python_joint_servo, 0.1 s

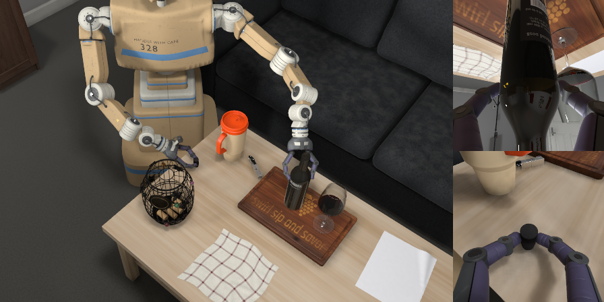R joints 53 3 -60 55 -41 -4 114, 460 102 30, 15 81 -57, 98 -18 0, 17, tips 0 -17 145, 0 16 146. L joints 80 45 -52 47 -49 -16 -22, 689 485 199, 71 -3 -71, 4 100 0, 70, tips 0 45 145, 0 -42 146. Torso joints 208. Camera 1699 46 1604, -63 10 -77, 10 99 4
right.servo_j([0.918, 0.046, -1.042, 0.968, -0.714, -0.074, 1.995])
right.gripper.move(0.017)
right.move_thumb(0.000, -0.017, 0.145)
right.move_index(0.000, 0.016, 0.146)
left.servo_j([1.389, 0.786, -0.904, 0.827, -0.860, -0.280, -0.376])
left.gripper.move(0.070)
left.move_thumb(0.000, 0.045, 0.145)
left.move_index(0.000, -0.042, 0.146)
torso.move(0.208)

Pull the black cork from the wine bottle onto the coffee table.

right.servo_j([0.919, 0.044, -1.042, 0.965, -0.715, -0.074, 1.996])
right.gripper.move(0.023)
right.move_thumb(0.000, -0.021, 0.145)
right.move_index(0.000, 0.020, 0.146)
left.servo_j([1.390, 0.782, -0.906, 0.819, -0.860, -0.278, -0.379])
left.gripper.move(0.076)
left.move_thumb(0.000, 0.048, 0.145)
left.move_index(0.000, -0.046, 0.146)
